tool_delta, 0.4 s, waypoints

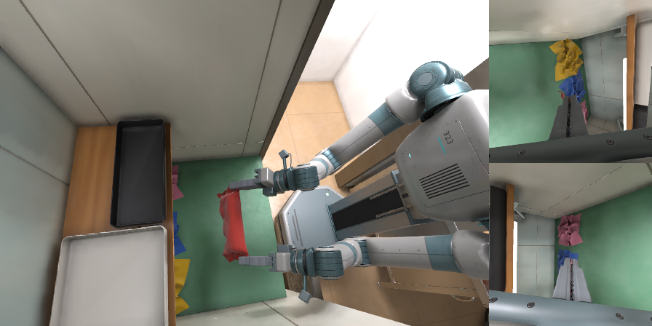R 58 806 262, -78 62 6, 62 78 -4, 3. L 92 805 21, -78 62 3, -62 -78 -5, 3. Base. Camera 1850, 11 91 40, 99 -12 0

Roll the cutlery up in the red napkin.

R521436485508506506501 L473562485493495502501 B500500500
